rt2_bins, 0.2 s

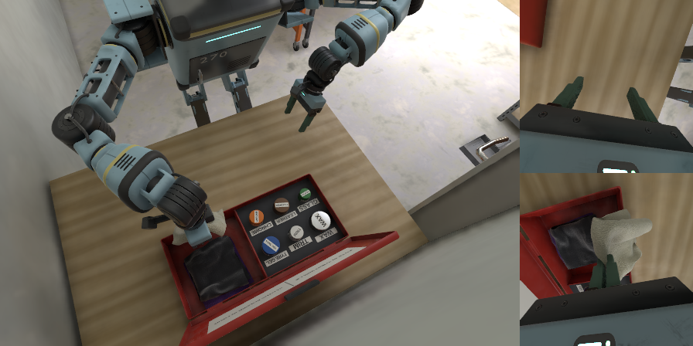R 612 -300 970, 1 1 -100, -100 0 -1, 3. L 377 121 919, 8 -34 -94, -100 -3 -8, 80. Base. Camera 838 -279 1690, -38 24 -89, 44 90 5

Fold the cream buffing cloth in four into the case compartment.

0 141 128 125 128 125 128 255 128 128 128 128 128 128 71 128 128 128
